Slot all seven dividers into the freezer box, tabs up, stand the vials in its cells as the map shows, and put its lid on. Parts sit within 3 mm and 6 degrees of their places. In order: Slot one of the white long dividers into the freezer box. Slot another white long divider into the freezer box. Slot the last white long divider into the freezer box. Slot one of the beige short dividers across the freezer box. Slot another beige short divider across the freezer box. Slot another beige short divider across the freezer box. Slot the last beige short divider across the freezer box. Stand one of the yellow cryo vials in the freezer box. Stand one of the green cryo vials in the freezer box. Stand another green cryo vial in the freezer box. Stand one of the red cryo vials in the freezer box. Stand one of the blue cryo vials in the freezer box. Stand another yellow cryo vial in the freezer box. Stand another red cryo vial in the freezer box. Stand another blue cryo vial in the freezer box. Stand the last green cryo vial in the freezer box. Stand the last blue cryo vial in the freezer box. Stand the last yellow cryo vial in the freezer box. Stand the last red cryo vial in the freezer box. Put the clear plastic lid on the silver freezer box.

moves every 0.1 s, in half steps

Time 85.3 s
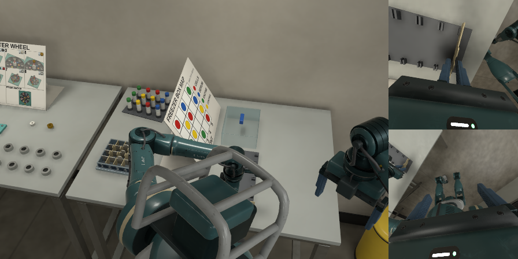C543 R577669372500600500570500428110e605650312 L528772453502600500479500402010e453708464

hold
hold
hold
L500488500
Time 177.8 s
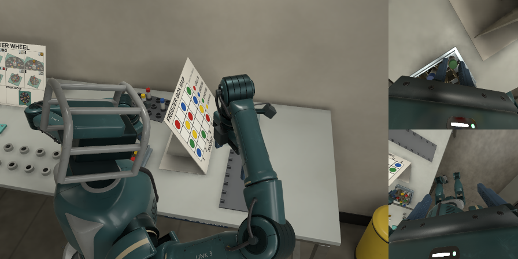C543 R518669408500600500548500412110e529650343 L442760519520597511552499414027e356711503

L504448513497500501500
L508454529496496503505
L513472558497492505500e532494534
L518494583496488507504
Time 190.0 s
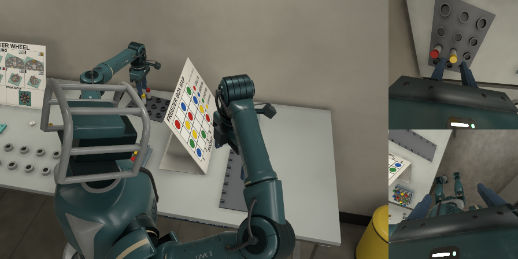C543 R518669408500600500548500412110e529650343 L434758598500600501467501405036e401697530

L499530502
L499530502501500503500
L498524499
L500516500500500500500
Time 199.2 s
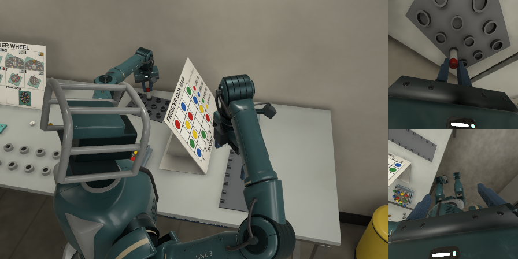C543 R518669408500600500548500412110e530650343 L438765610495598518404500473019e412703531

hold
hold
L500490500
L500470500
L497452489
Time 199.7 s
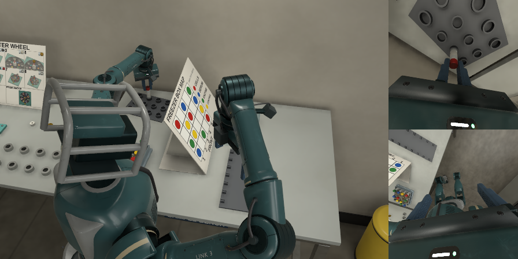C543 R518669408500600500548500412110e530650343 L438761610495598518404500473019e412702531

L491442473500498500500
L482450452500496500500
L473472430500492500500
L469488412497492501500
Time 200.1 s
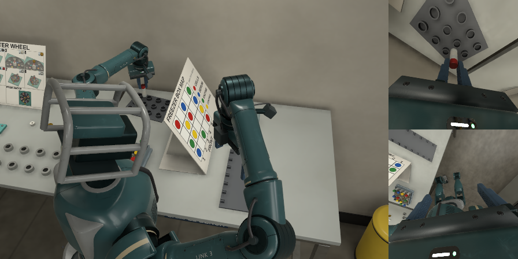C543 R518669408500600500548500412110e530650343 L434752599494598519405500469019e395698529

L466494401497492501500
L463494393497490501500
Re500500500 L462496390497490501500e410510451
L462496390496490498500
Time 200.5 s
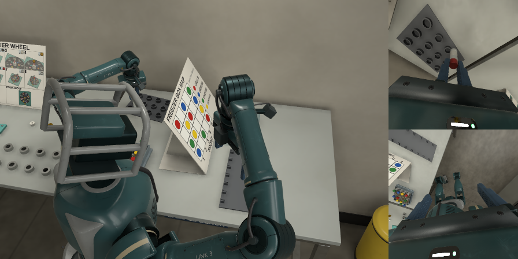C543 R518669408500600500548500412110e530650343 L426751576493598518407500463019e374699520

L464496391496490498500
L462496390497490501500
L462494390497490501500
L462494390497490501500e444514439
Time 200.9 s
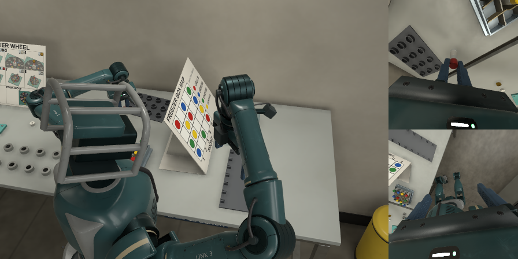C543 R518669408500600500548500412110e530650343 L418749553492598517410501457019e359701507

L462496390496488500500e447516437
L464496396496490500500e451514434
L466496408497492501500
L475496426497494501500e466492449
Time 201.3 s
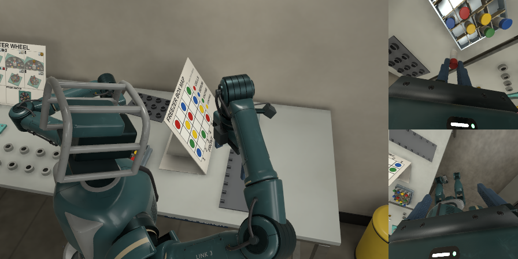C543 R518669408500600500548500412110e530649343 L411748533491598516413500451019e349704494

L482498448497494501500e476482463
L491498470e490484481
L497500489
hold
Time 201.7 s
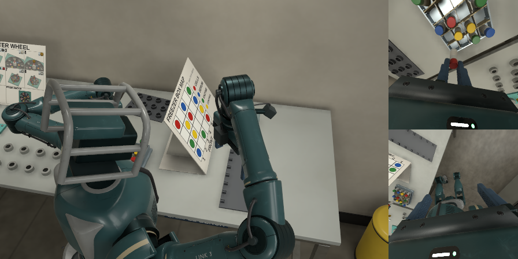C543 R518669408500600500548500412110e529650343 L409748527491598515414500449019e346701488

L500500500
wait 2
L497520501502500501500
L497544501
L497560501501500503500
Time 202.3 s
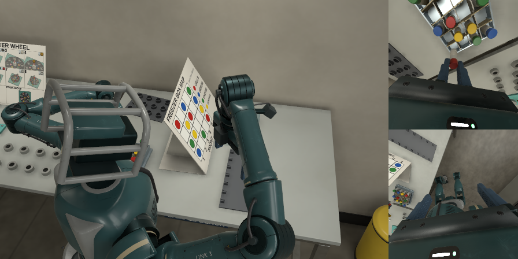C543 R518669408500600500548500412110e529650343 L409752527490598515414500449019e345700488

Re502500501 L499562502e501500503
L500548500
L500530500
L500514500
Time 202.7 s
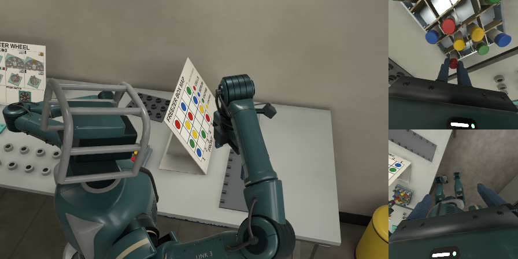C543 R518669408500600500548500412110e530650343 L409763527490598515414499449019e346700489

L500504500501500498514
L500502500500500500508
hold
hold
